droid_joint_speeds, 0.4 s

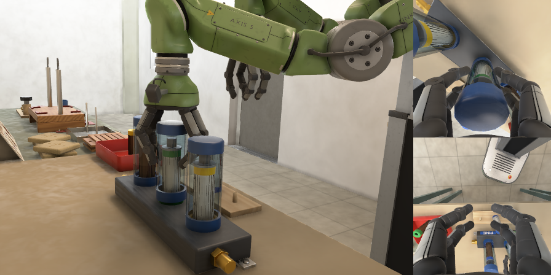R joints -8 -61 89 89 109 160 7, 330 -163 222, 0 0 -100, -34 94 0, 32, tips 19 -24 146, 18 24 146, -18 24 147, -18 -24 147. L joints -16 10 36 61 52 -136 -142, 539 64 124, -1 0 -100, 87 -50 0, 41, tips 19 28 145, 18 -29 145, -18 -29 146, -18 29 146. Torso joints 813. Base. Camera 617 707 300, -21 -95 -21, -98 21 3

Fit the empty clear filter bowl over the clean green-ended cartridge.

[0.00, -0.01, 0.00, 0.01, 0.00, 0.00, 0.00, 0.74, 0.000, 0.000, 0.000, 0.000, 0.000, 0.000, 0.000, 0.000, 0.000, 0.000, 0.000, 0.000, 0.00, -0.10, 0.22, -0.17, -0.08, 0.11, 1.26, 0.52, 0.000, 0.022, 0.003, 0.000, -0.023, 0.002, 0.000, -0.022, 0.003, 0.000, 0.024, 0.002, 0.000, 0.000, 0.000, 0.000]
